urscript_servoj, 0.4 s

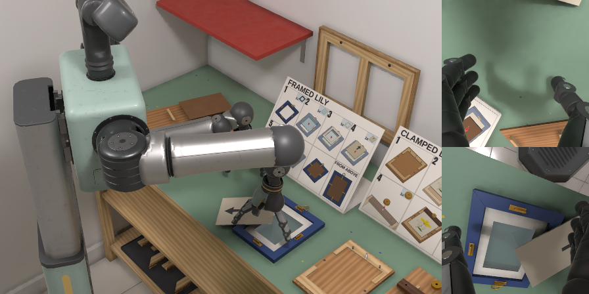R joints 93 10 -126 93 -56 10 32, 459 -54 83, -14 0 -99, -75 65 11, 126, tips 0 -82 142, 23 80 143, 0 80 144, -23 80 144. L joints 4 8 -10 106 18 -105 -25, 493 247 62, 8 6 -99, -95 31 -6, 97, tips 0 58 145, 23 -57 147, 0 -57 147, -23 -57 147. Torso joints 816. Base. Camera -1 -1373 1443, 20 77 -61, 97 -25 -1
servoj([1.6315, 0.1830, -2.1922, 1.6163, -0.9803, 0.1736, 0.5584]) # right
rq_move(0) # right
set_thumb([0.000, -0.082, 0.142]) # right
set_index([0.023, 0.080, 0.143]) # right
set_middle([0.000, 0.080, 0.144]) # right
set_ring([-0.023, 0.080, 0.144]) # right
servoj([0.0778, 0.1433, -0.1771, 1.8428, 0.3074, -1.8342, -0.4346]) # left
rq_move(59) # left
set_thumb([0.000, 0.058, 0.145]) # left
set_index([0.023, -0.057, 0.147]) # left
set_middle([0.000, -0.057, 0.147]) # left
set_ring([-0.023, -0.057, 0.147]) # left
set_torso([0.816])
set_base([0.000, 0.000, 0.0000])

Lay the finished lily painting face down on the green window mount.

servoj([1.6937, 0.0111, -2.2445, 1.5454, -1.0065, 0.2225, 0.2806]) # right
set_thumb([0.000, -0.083, 0.141]) # right
set_index([0.023, 0.080, 0.144]) # right
servoj([0.0239, 0.1134, 0.1166, 1.9204, 0.2508, -1.8408, -0.8724]) # left
rq_move(0) # left
set_thumb([0.000, 0.075, 0.145]) # left
set_index([0.023, -0.073, 0.147]) # left
set_middle([0.000, -0.073, 0.147]) # left
set_ring([-0.023, -0.072, 0.147]) # left
set_torso([0.815])
set_base([0.000, 0.000, -0.0004])
